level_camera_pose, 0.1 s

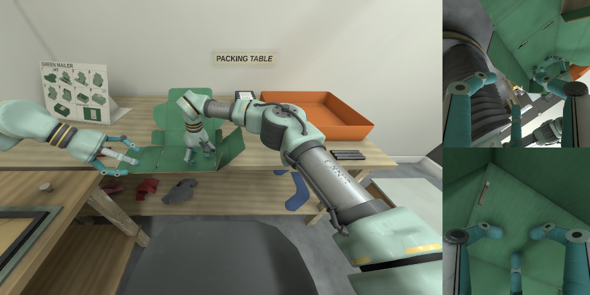R -96 454 439, -1 100 0, -100 -1 -3, 47, tips 0 -31 132, 27 16 132, -27 15 132. L -285 348 320, 63 76 19, -6 -20 98, 74, tips 0 44 147, 39 -23 147, -39 -23 146. Base. Head 0 42. Camera 457, 0 67 74, 100 0 0
R476614360499600500400499497047t500500500i500500500m500500500 L429587330563576519494480598074t500500500i500500500m500500500 B500500500 E500500

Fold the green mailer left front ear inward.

R476616360500600500400500497052t500500502i502500503m496503503 L429598331564575520495479598073m499500500 E501500
